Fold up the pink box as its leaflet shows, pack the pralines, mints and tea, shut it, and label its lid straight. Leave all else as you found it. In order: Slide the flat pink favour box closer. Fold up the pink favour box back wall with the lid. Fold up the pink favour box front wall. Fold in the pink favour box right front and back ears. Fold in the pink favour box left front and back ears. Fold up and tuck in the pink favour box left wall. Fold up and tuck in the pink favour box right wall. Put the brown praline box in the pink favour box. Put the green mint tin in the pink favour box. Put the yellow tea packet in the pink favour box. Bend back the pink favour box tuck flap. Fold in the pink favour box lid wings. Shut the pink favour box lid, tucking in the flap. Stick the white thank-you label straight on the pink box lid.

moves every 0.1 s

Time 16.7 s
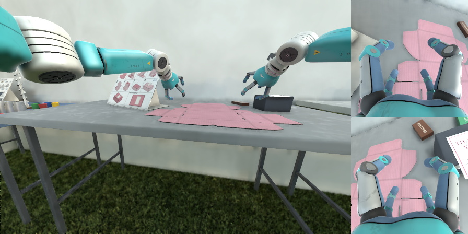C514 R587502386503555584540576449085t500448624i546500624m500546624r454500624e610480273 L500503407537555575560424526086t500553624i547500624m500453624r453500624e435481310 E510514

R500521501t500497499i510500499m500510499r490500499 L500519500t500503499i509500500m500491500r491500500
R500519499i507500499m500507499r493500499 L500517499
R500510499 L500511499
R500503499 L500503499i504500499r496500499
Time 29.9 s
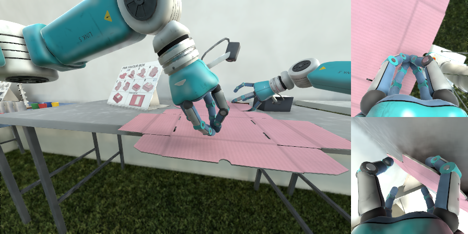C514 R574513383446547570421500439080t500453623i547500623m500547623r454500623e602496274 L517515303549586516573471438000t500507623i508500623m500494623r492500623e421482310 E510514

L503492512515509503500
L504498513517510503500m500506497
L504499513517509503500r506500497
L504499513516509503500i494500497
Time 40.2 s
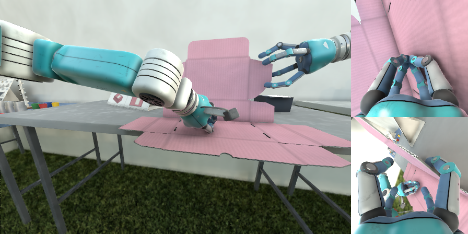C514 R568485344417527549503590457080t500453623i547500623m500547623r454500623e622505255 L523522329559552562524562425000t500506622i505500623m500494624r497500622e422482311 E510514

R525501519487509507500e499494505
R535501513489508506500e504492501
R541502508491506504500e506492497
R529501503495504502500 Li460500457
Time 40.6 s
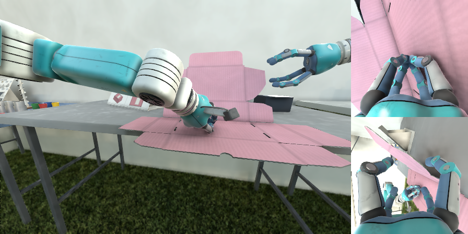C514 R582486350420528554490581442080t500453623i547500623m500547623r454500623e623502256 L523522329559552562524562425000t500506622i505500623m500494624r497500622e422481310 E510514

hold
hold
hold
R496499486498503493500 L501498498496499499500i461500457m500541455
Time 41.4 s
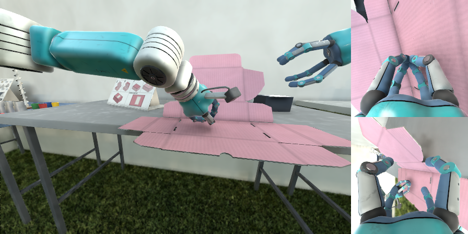C514 R580486336434547559500578438080t500453623i547500623m500547623r454500623e633496244 L523516329558560555528549417003t500509621i507500621m500492622r494500621e421476311 E510514

R478504464495507484500 L498494507482496498500i512500502
R472506463496507485500 L497495507482496498500
R467508464496507486500 L497495507481496498500
R462511468497506488500 L497496507481496499500m500499500
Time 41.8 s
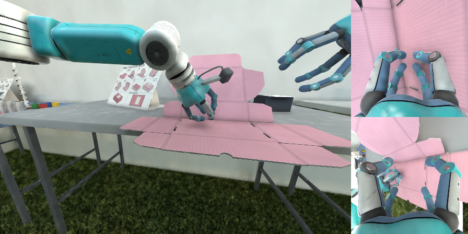C514 R568489321454564561510573432080t500453623i547500623m500547623r454500623e637487240 L522515332557572540534524409023t500518623i518500623m500482623r482500623e419473310 E510514

R459513472498505491500 L497496507482496499500
R457515476498505493500 L497496506482496498500
R456515478498505493500 L497496506482496498500
R456515478499504493500 L497496507481496499500
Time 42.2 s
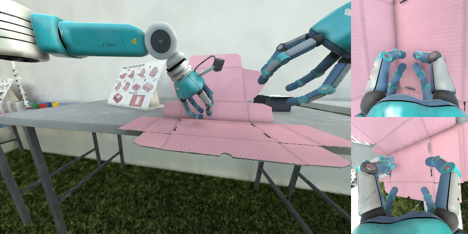C514 R550496310467571562514569429080t500453623i547500623m500547623r454500623e630486253 L521514335557579523540498408024t500518623i519500623m500481623r481500623e419472310 E510514

R456516478499504494500 L498497507481496499500
R456516478499504494500 L498498506482496498500
R456515478499504494500 L497500506482496498500
R456515478499504494500e447489539 L497507506484497499500
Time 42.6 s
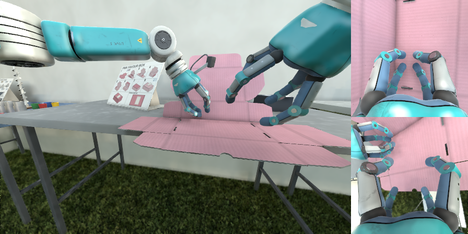C514 R531504301478574563517567427080t500453623i547500623m500547623r454500623e611488271 L520513338558582503545472415024t500518623i519500623m500481623r481500623e421475310 E510514

R459515479499504494500e449475534 L498512504487498499500
R475509487499503496500e467479520 L498509502492498499500
hold
hold
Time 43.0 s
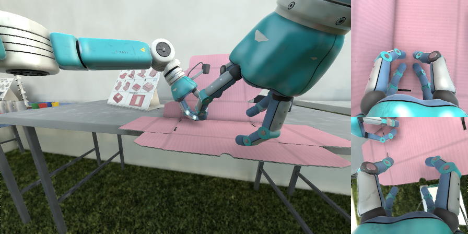C514 R520508295485576563517565426080t500453623i547500623m500547623r454500623e597480280 L519517339559581494547460421024t500518623i519500623m500481623r481500623e422479310 E510514

hold
L500499499
hold
R499498499
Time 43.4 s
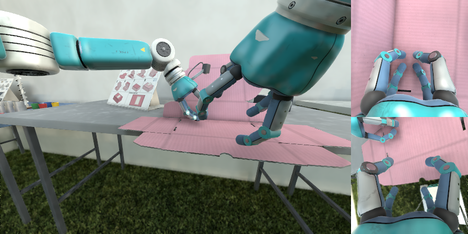C514 R521508295484576563517565426080t500453623i547500623m500547623r454500623e597481280 L519517339559581494547460421024t500518623i519500623m500481623r481500623e422478310 E510514

R499498498
hold
hold
hold
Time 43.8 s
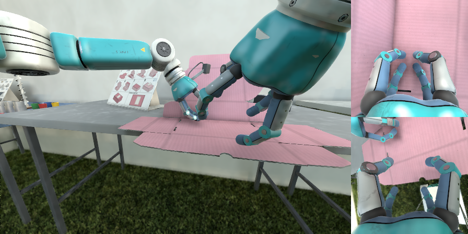C514 R520508295484576563517565426080t500453623i547500623m500547623r454500623e597480280 L519517339559581494547460421024t500518623i519500623m500481623r481500623e422478310 E510514

R499514500e503498499 L500505499
R500529500e505504497 L500510499
R500535500e504516496 L499508500
R500532500500499500500e503521495
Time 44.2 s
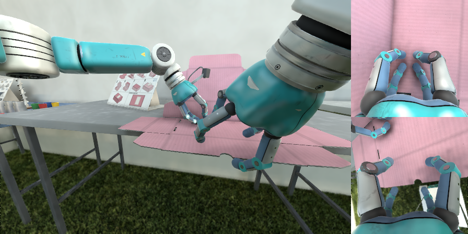C514 R520520295484576563517565426080t500453623i547500623m500547623r454500623e598483279 L519520339559581494547461421023t500518623i519500623m500482623r482500623e422480310 E510514

R500520499e502513497
Re501505499
L500499499r498500501
hold
L500500499m500499501
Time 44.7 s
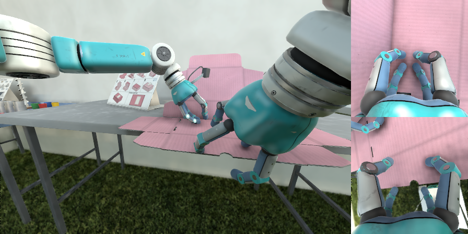C514 R520523295484576563518565426080t500453623i547500623m500547623r454500623e599486279 L519520339559581495547461421023t500518623i519500623m500482623r483500623e422480310 E510514

L500502499r497500501
L500505499
R500499500 L500508499
L500510499r496500502
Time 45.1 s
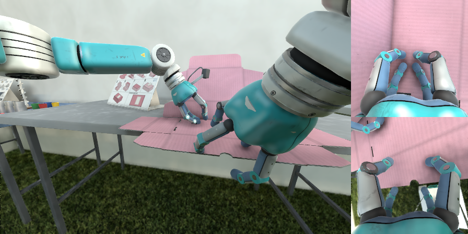C514 R520523295484576563518565426080t500453623i547500623m500547623r454500623e599487279 L519520339559580495547461421021t500518623i519500623m500484622r484500621e422480311 E510514

L500511499m500497501r495500503
L500512499m500496502
L500513499m500495502r492500504
L500513499m500494503r491500504
Lm500493503r489500505
Lm500492503
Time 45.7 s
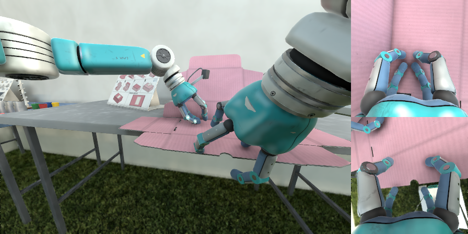C514 R520523295484576563518565426080t500453623i547500623m500547623r454500623e599487279 L519521340559580495547461421020t500518623i519500623m500485621r486500621e422481311 E510514

Lm500491504r487500506
Lm500490504r486500506
R500499503 L500514499r485500506
R503499514 Lm500489504r484500506
R505497524 Lm500488505r483500506
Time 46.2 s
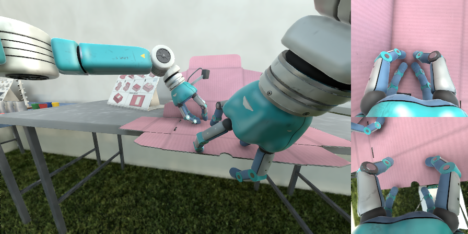C514 R521523298484576563518565426080t500453623i547500623m500547623r454500623e600486279 L519521340559580495546461421020t500518623i519500623m500485621r486500621e422481311 E510514

R505488522 Lm500487505r482500506
R503478514 Lr481500506
R502472510 Lm500486505r480500507
R502470511m500497500 Lm500485505r479500507
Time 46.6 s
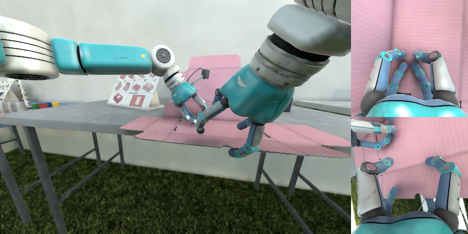C514 R522516304484576563518565426086t500453623i547500623m500552623r454500623e602481278 L519521340559580495547461421020t500518623i519500623m500485622r486500621e422481311 E510514

R503470516m500494500e502478500 Lm500484505r478500507
R505473521m500492500 Lr477500507
R508479526m500489500 Lm500483506r476500507
R511485529m500486501 Lm500482506r475500507
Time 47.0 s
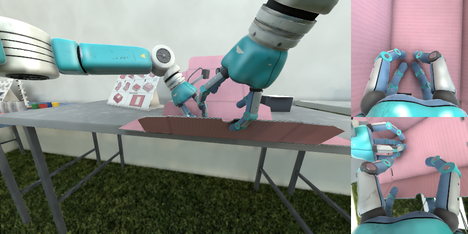C514 R524507311484576563518565426089t500453623i547500623m500556622r454500623e604474277 L519521340560580496547461421020t500518623i519500623m500485622r486500621e422481311 E510514

R516493530m500484501 L499515498r474500507
R520500528m500484500 Lm500481506r473500507
R520505524500500499500m500486500 Lm500480506r472500507
R517507520m500488499 Lr471500506
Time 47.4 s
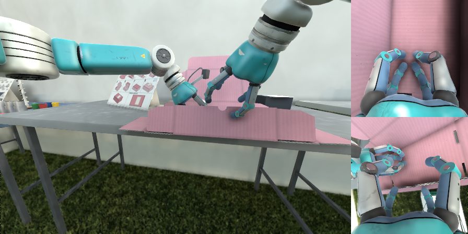C514 R531505323484577562518564426080t500453623i547500623m500546623r454500623e609474274 L519521340560580496547461420021t500518623i519500623m500484622r486500622e422481311 E510514

R511506512m500490500 Lm500479506r470500506
Lr469500506
Rm500496500 Lm500478506r468500506
R501501502m500498500 Lm500477506r467500506
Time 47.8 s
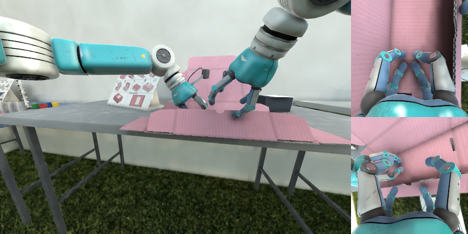C514 R533506325484577562518564426074t500453623i547500623m500541623r454500623e611475273 L520520340560580496546461420021t500518623i519500623m500484622r486500622e422481311 E510514

R499500500t500497500i503500500m500503500r496500500 Lr466500506
R488496487t500490500i510500500m500512501r489500500 Lm500476506r465500506
R477492472m500515501 Lr464500505
R480496463501499500500m500516500e489493507 Lm500475506r463500505
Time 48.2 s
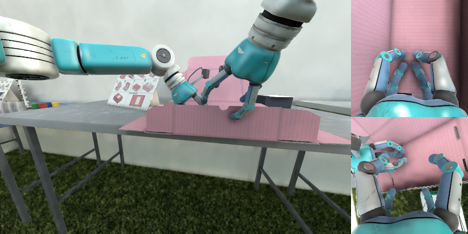C514 R527504317484576563518565426095t500444623i555500623m500552624r445500623e608474275 L520520340560580496546461420021t500518623i519500623m500484622r485500622e422481311 E510514

R494501461500498500500m500511499r497500500e500497500 Lr462500505
R514501462500496500500m500504499e520498487 Lm500474506
R528499466499492500500m500500499e535500474 Lr462500505
R534497474498488499500m500498500e544496463 Lr461500505
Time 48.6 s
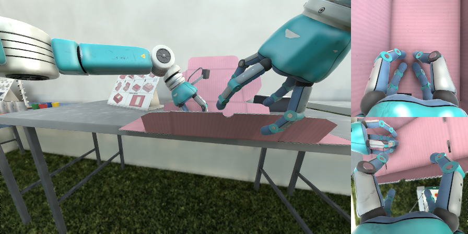C514 R534505301479576561525564428101t500443623i556500623m500558623r443500623e615473270 L520520340560580496546461420022t500518623i519500623m500483623r484500622e422481311 E510514

R532498483497484497500e544493458 Lm500473505
R529497491497482496500 Lr461500505
R526498495496481496500 L498517498m500473505r460500504
R525498497496481497500 Lm500473505
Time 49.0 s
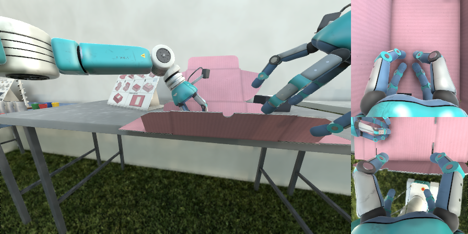C514 R546504297468580550547560435101t500443623i556500623m500557623r443500623e631469253 L520520340560580496546461420023t500518623i519500623m500482623r483500622e422481311 E510514

R524498497497481497500 L498516498m500473505r460500504
R524498497497481497500 Lm500473505r459500504
R524498497496481496500
R524498497497481496500 Lr460500504
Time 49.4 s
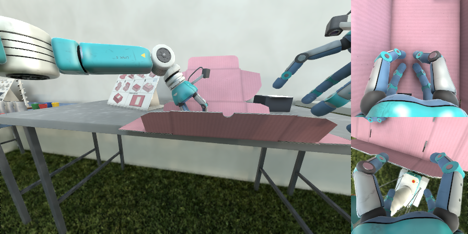C514 R557503295460584536566554448100t500443623i556500623m500557623r443500623e638466239 L520520340560580496546461420024t500518623i519500623m500481623r482500622e422481311 E510514

R524498497497481496500
R524498497497481497500 Lr461500504
R524498497496481497500 Lm500474505
R525499498496481496500
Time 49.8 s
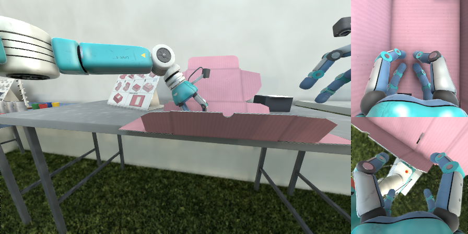C514 R567502293456587521580549466100t500443623i556500623m500557623r443500623e641465231 L520520340560580496546461420024t500518623i519500623m500481623r482500622e422481311 E510514

R526501501497482496500
R527507509498485497500 Lr462500504
R528514519498488498500
R525520527498493498500 Lm500475505r463500505
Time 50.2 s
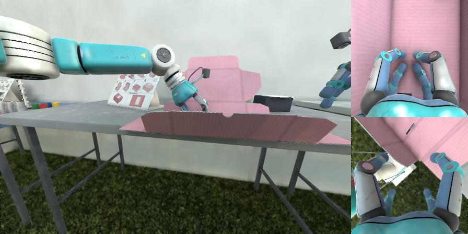C514 R579507298456589509587545481100t500443623i556500623m500557623r443500623e641467232 L520520340560580496546461420024t500518623i519500623m500481623r481500622e422481311 E510514

R519521529499497499500e496511515
R511514519e497506510
hold
R500500501 L497516498r464500505
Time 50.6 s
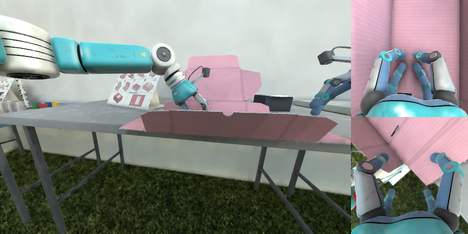C514 R583512304456590508588544482100t500443623i556500623m500557623r443500623e639470237 L520519340560580496546461420024t500518623i519500623m500481623r481500623e422480311 E510514

R500499501
R498501502
R487506507500499500500 Lm500476505
R475511513500497500500
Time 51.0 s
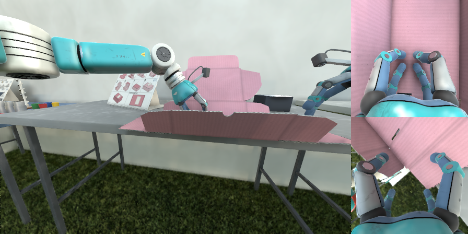C514 R579513306456590507588544483100t500443623i556500623m500557623r443500623e639471239 L520519340560580496546461420025t500518623i519500623m500480623r481500623e422480311 E510514

R469509513 Lr465500505
R471503510
R482499515 Lm500477505
R494499524
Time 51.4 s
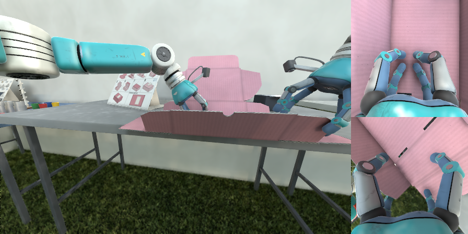C514 R570515312456590507588544485100t500443623i556500623m500557623r443500623e634475249 L520519340560580496546461420025t500518623i519500623m500480624r481500623e422480311 E510514

R498499532
R493499535
R479500528 Lm500478505
R465500518r503500500 Lr466500505
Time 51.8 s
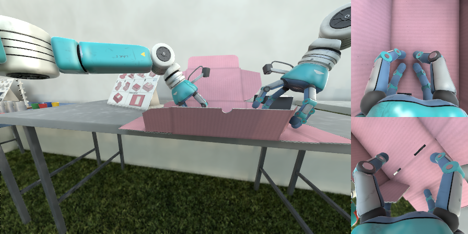C514 R564515324456590506588544485100t500443623i556500623m500557623r441500623e626477259 L520519340560580496546461420025t500518623i519500623m500480624r481500623e422480311 E510514

R457499511
R462499507r503500501
R496499501 Lm500479505
R534500495
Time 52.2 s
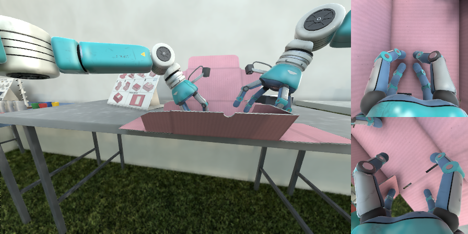C514 R556515326456590507588544485100t500443623i556500623m500557623r445500623e620477266 L520519340560580495546461420025t500518623i519500623m500480624r481500623e422480311 E510514

R553500492
R554500493r499500500
R549499503
R541499514 Lm500480505
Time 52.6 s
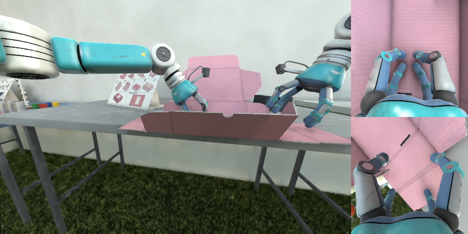C514 R578515326456590507588544485101t500443623i556500623m500557623r444500624e629477256 L520519340560580496546461420025t500518623i519500623m500480624r481500623e422480311 E510514

R526499531500500500500
R511499541 Lm500480504
R494500532
R483500515
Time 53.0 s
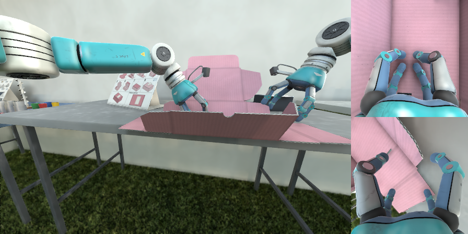C514 R582515338456589507588545485101t500443623i556500623m500557623r444500624e621477265 L520519340560580496546461421025t500518623i519500623m500480624r481500623e422480311 E510514

R479500505 Lm500481504
R479499501 L498516498
R484499488
R489500474e517498483
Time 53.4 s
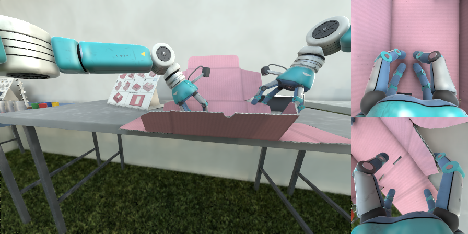C514 R573515336456590507588544485101t500443623i557500623m500557623r444500624e620477266 L520519340560580495546461421025t500518623i519500623m500480624r481500623e422480311 E510514

R489500467
R483500468 L498516498499500502500m500482504
R470500481
R458500496i497500501
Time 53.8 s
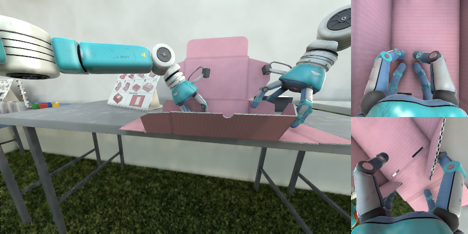C514 R563515325456590507588544484101t500443623i559500623m500557623r444500624e625477260 L520520340560580496546461420025t500518623i519500623m500480624r481500623e422480311 E510514

R451500506
R456500508i497500500 Lm500483504
R489499503i497500500r499500499
R526499497
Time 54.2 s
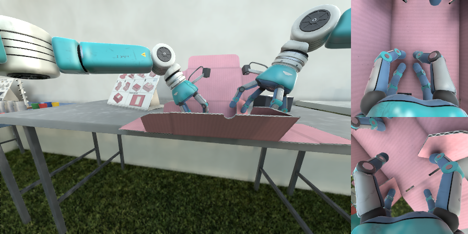C514 R554515326456590507588544484100t500443623i555500623m500557623r444500623e619477267 L520520340560580495546461420025t500518623i519500623m500480624r481500623e423480311 E510514

R543499494501500503500
R538498496501499507500i501500500
R524496500501497511500i502500500 Lm500484504
R512495504501497515500
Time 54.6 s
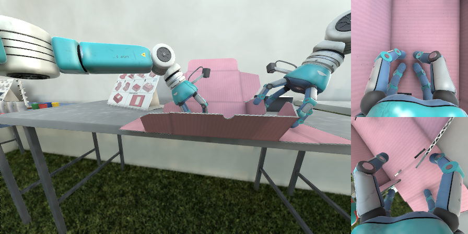C514 R567514325445584507583555488101t500443623i556500623m500557623r443500623e627479258 L520520340560580496546461420025t500518623i519500623m500480624r481500623e422480311 E510514

R506495506502497516500
R504495506502497517500
R502495506502497517500
R501495506502497517500 Lm500485503
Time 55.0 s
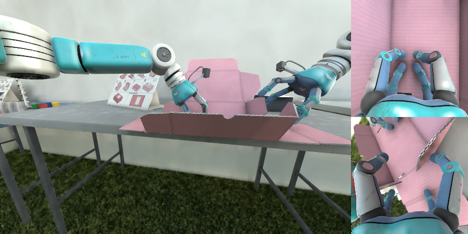C514 R568512328426567507567574493101t500443623i556500623m500557623r443500623e628485256 L520520340560580496546461420025t500518623i519500623m500480624r481500623e422480311 E510514

R501495506502496516500
R501496505501497515500
R501497504501498510500
Lm500486504
